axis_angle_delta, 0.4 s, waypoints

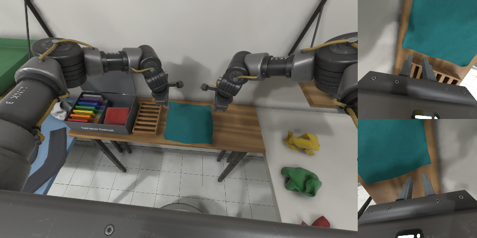R 631 -123 95, 28 7 -96, 96 -2 28, 25. L 632 119 96, 27 -10 -96, -96 -3 -27, 26. Base. Head 6 54. Camera 123 7 680, 58 6 -81, 10 -99 0

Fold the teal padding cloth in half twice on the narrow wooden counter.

right position: -1.0 0.1 -0.2; rotation: -0.52 0.86 0.02 1.2
left position: -1.1 -0.1 -0.2; rotation: 0.06 0.43 0.90 2.5; gripper: 2.2
base: 0.0 0.0 0.0
